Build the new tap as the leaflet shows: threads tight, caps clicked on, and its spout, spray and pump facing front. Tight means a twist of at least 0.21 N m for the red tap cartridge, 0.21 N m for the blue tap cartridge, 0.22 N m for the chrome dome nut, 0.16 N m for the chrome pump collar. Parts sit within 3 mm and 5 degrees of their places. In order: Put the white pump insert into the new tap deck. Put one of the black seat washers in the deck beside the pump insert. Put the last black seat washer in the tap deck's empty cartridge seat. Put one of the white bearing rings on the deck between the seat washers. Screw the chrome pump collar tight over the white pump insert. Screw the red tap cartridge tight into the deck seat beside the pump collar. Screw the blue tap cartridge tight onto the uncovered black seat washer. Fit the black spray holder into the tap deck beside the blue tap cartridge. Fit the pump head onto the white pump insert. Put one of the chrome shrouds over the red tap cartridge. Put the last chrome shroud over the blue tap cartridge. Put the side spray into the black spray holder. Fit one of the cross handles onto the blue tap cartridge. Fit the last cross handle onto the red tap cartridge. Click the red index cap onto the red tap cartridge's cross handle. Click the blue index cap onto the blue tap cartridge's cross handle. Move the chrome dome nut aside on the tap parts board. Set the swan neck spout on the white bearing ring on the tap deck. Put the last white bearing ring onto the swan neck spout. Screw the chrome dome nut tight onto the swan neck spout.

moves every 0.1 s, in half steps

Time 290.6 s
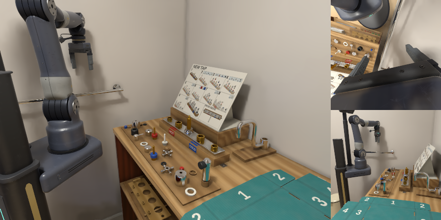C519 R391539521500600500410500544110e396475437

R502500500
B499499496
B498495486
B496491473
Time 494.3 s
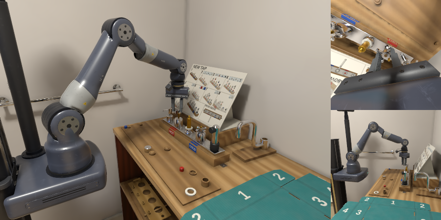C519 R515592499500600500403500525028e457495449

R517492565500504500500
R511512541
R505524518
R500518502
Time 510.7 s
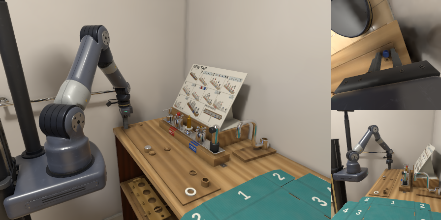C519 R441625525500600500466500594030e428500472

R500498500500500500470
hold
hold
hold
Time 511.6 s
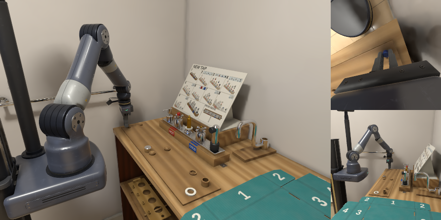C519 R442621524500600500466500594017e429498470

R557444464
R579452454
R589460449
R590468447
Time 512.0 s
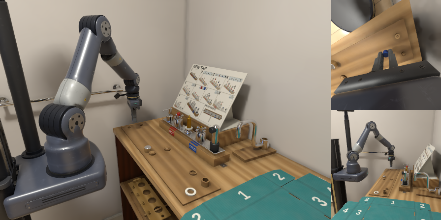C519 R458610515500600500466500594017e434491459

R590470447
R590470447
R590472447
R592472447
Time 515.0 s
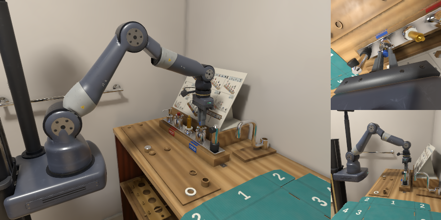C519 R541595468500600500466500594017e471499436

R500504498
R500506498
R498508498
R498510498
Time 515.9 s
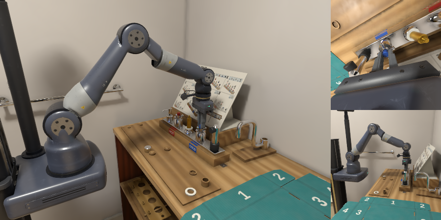C519 R541598468501600500466500594017e472501437

R498508498
R498514498
R498520498
R498524498
R498530498
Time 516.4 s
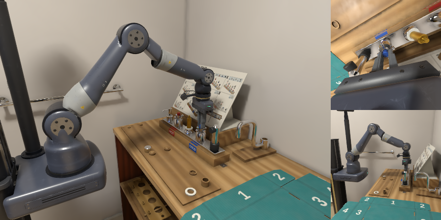C519 R541598468501600500466500594017e472501437

R498534498
hold
R498528498
R498512498
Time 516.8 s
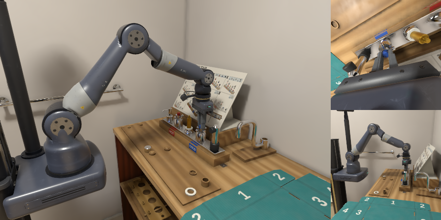C519 R541599468501600500466500594017e472501437

R498496498
R498492498
hold
hold
R498498498
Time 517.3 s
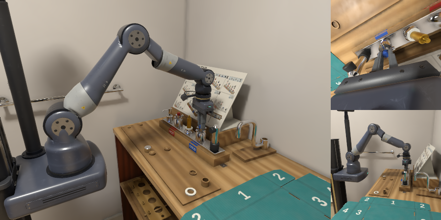C519 R541599468501600500466500594017e472501437

hold
hold
hold
R498498498500500500500
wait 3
R498498498500500500529
hold
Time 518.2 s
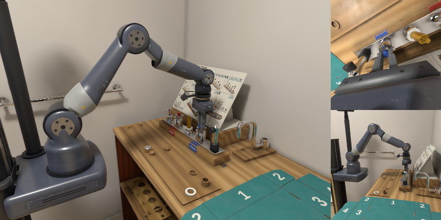C519 R541599468501600500466500594020e472501437

hold
hold
hold
hold
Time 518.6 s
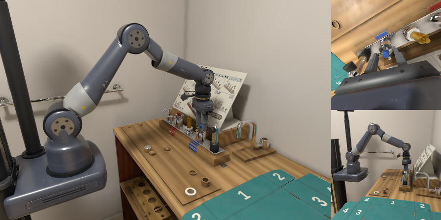C519 R541599468501600500466500594046e472501437

R496494498
R484476497500502502500
R464464495500508502500
R435478489502520500500
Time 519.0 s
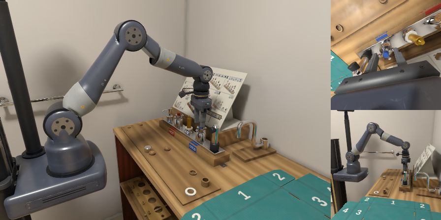C519 R538595468500600500468500595046e469497436

R413498486502530500500
R403514485500540500500
R403522487500544500500
R403524487500548500500
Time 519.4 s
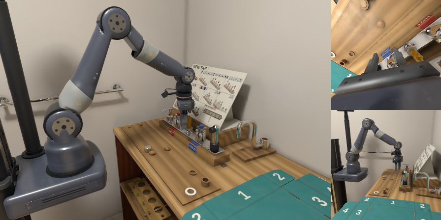C519 R518597465501600500496500600046e456488433

R403526485500552502500
R405530485500550502500
R405532487500548502500
R407534487500544500500
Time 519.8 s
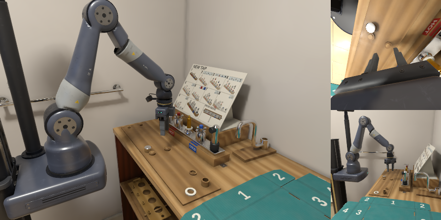C519 R496604462500600500534500594046e447483431

R415538488500538500500
R431542489500528500500
R449542492500518502500
R469540494
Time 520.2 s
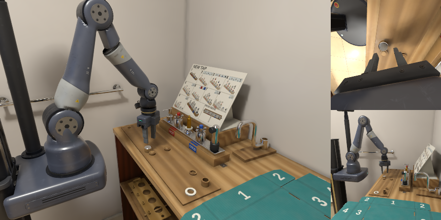C519 R481613460500600500554500584046e444483433

R488532497500502500500
R498518498
R500504500
hold
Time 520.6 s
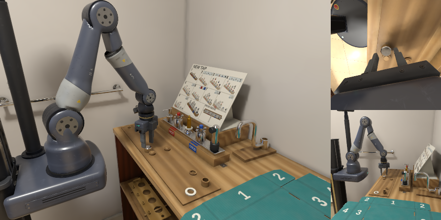C519 R479617460500600500555500584046e446484435

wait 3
R502500498
hold
R502500500
hold
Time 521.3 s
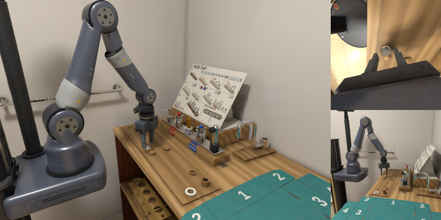C519 R480617460500600500554500584046e447484435

hold
R498502498
R498514498
R500526498
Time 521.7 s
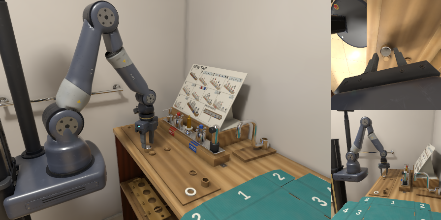C519 R479618460500600500554500584046e448485436

R500526498
R500518498
hold
hold
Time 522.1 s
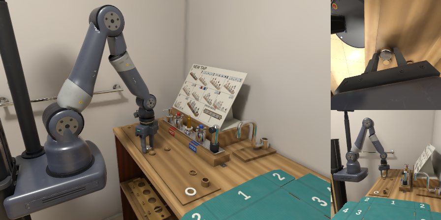C519 R480623460500600500554500584046e451487439

hold
R500500498500500500485
hold
hold
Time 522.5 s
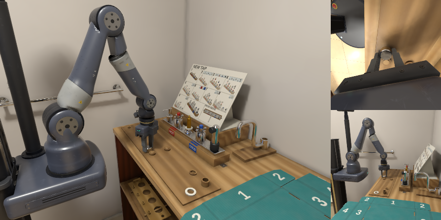C519 R480623460500600500554500584033e451487439

hold
R498498498500500500496
hold
R500486504
R503462510
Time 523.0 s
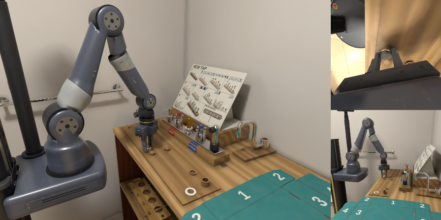C519 R480622460500600500554500584033e450487438

R506448532502496500500
R513454563502492500500
R517468589500490500500
R517486597500488500500
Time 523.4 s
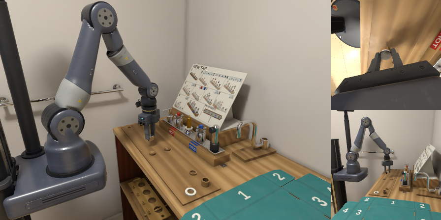C519 R482613473500600500550500586033e445485440

R517504589500488500500
R516520575500492500500
R510530549502496500500
R504534524
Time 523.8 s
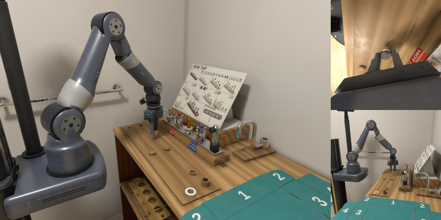C519 R485616490500600500545500590033e449492450

R500526506
hold
R500500496
hold
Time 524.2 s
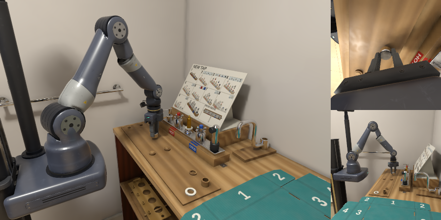C519 R485620491500600500544500590033e451494452

hold
R500502498
R500506498
R500508498
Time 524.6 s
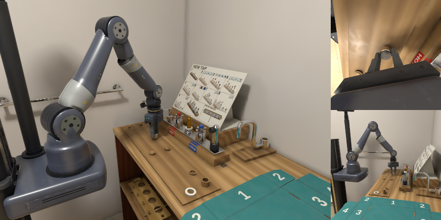C519 R485621491500600500544500590033e451494453

R500508498
R500508498
R500506498
R500504498
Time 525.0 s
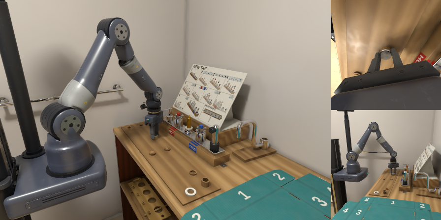C519 R486623491500600500544500590033e452495454

hold
hold
R500502498500498500513
hold
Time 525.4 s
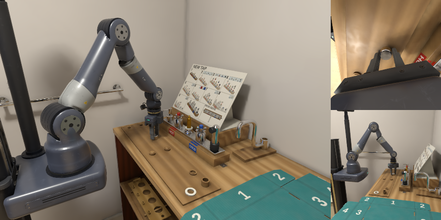C519 R486623491500600500544500590042e452495454

hold
hold
R504484498
R514462493
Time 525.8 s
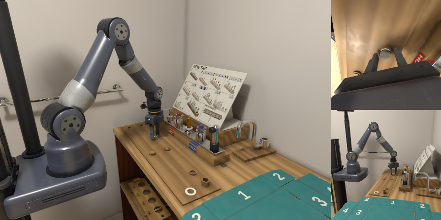C519 R486621491500600500544500590046e452495453

R535446483502494496500
R560438474503488492500
R580442466503484490500
R588448463503480490500
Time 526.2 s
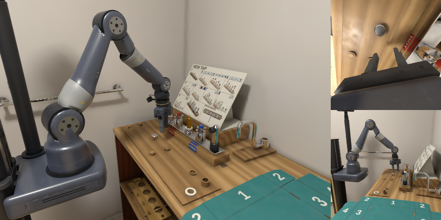C519 R498610486505600502536496593046e451490445

R590454465503478488500
R594456463505476486500
R596458463505474484500
R596458463503474482500
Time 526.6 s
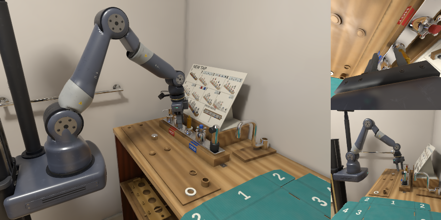C519 R521599477516598508515489598046e455489437

R592460463501474480500
R592458463501472480500
R592458463501472480500
R594458463501474480500
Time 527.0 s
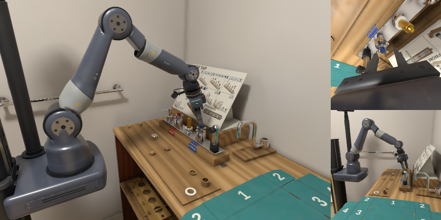C519 R542590469528595513493488599046e459489432

R594458463499474480500
R592458463497476480500
R592458465497478480500
R592458465497478480500
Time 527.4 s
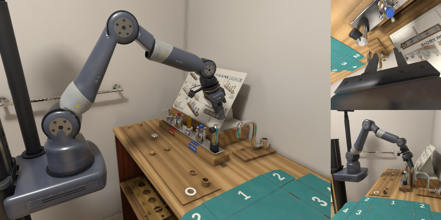C519 R563581461539591517473493596046e465493428

R594460463497480482500
R594466465497482484500
R588476471499486486500
R580488476499490490500
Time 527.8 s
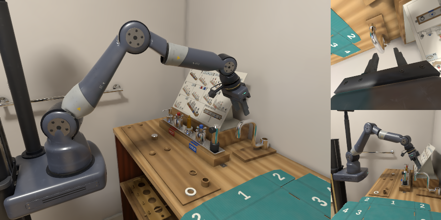C519 R583575454546586521461498592046e475500425

R561502485500494494500
R540516495
R520518503500500498500
hold
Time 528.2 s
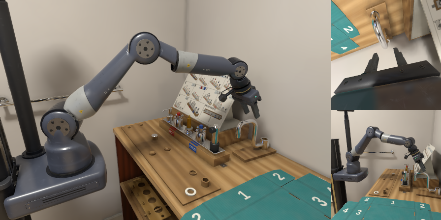C519 R591578453547586521459499591046e483508424

hold
hold
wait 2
R496498500
hold
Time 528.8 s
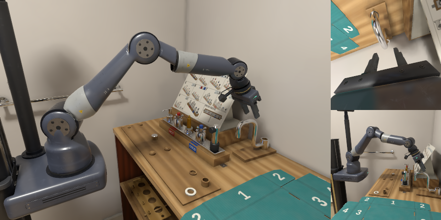C519 R591578453547586521459499591046e483508424

hold
hold
R510524505
R525548512
R527554514
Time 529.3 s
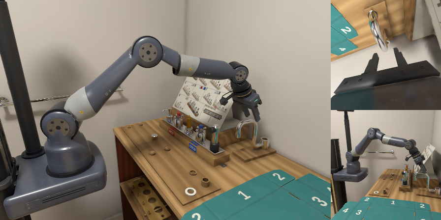C519 R594584455547586521459499591046e486512425

R521540511
R515528507
R510518503
R504508502
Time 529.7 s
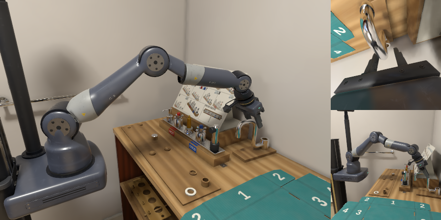C519 R598591457547586521459499591046e490518427

hold
R498498498
hold
hold
hold
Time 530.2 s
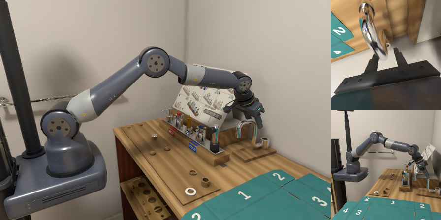C519 R598591457547586521459500591046e490519427

R498498500500500500460
R498498500500500500460
R498498498500500500460
hold
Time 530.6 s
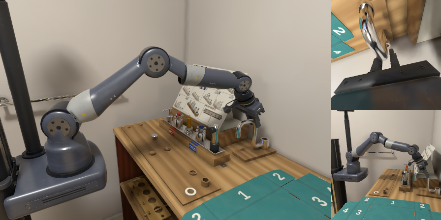C519 R598591456547586521460500591018e490519427

hold
hold
R498486500
R498462500
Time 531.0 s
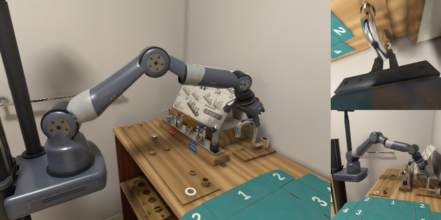C519 R598590457547586521460500591018e490519427

R496430498
R490408497
R469406490
R439420484500498500500
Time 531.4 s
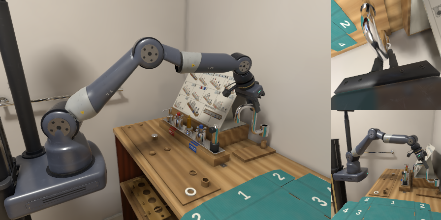C519 R594572455547586521459500591018e485511426

R414434478500496500500
R404448475500496500500
R402456475500496502500
R402460475498496502500
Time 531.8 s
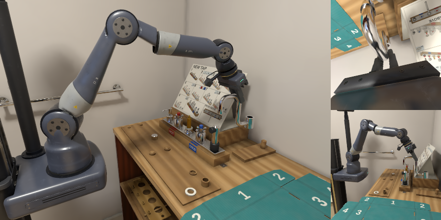C519 R576562451546586523457499590018e467493421

R400462475498496502500
R400462477500496502500
R399464483500494502500
R396468498500494502500
